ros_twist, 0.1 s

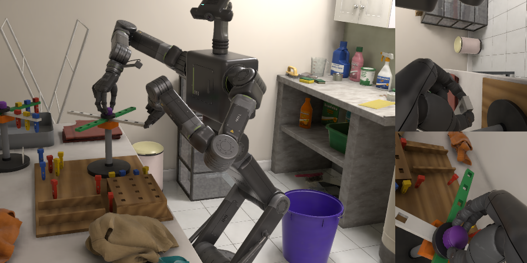R 422 -127 1066, -1 0 -100, 86 51 -1, 27, tips 15 25 124, 24 67 126, 6 68 125, -10 42 57, -22 42 51. L 320 23 1033, 32 -48 -82, 83 56 0, 8, tips 15 -31 124, 16 -63 126, 7 -45 62, -10 -43 56, -22 -42 51. Base. Camera 1043 1523 1542, -51 -81 -30, -85 52 4

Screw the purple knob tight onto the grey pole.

right_twist: {linear: {x: 0.000, y: 0.000, z: 0.000}, angular: {x: -0.02, y: 0.01, z: -1.77}}
right_gripper: {position: 0.012}
right_thumb: {thumb_x: 0.000, thumb_y: 0.000, thumb_z: 0.000}
right_index: {index_x: 0.000, index_y: 0.000, index_z: 0.000}
right_middle: {middle_x: 0.000, middle_y: 0.000, middle_z: 0.000}
right_ring: {ring_x: 0.000, ring_y: 0.000, ring_z: 0.000}
right_little: {little_x: 0.000, little_y: 0.000, little_z: 0.000}
left_twist: {linear: {x: 0.000, y: 0.000, z: 0.000}, angular: {x: 0.00, y: 0.00, z: 0.00}}
left_gripper: {position: 0.000}
left_thumb: {thumb_x: 0.000, thumb_y: 0.000, thumb_z: 0.000}
left_index: {index_x: 0.000, index_y: 0.000, index_z: 0.000}
left_middle: {middle_x: 0.000, middle_y: 0.000, middle_z: 0.000}
left_ring: {ring_x: 0.000, ring_y: 0.000, ring_z: 0.000}
left_little: {little_x: 0.000, little_y: 0.000, little_z: 0.000}
cmd_vel: {linear: {x: 0.000, y: 0.000}, angular: {z: 0.00}}
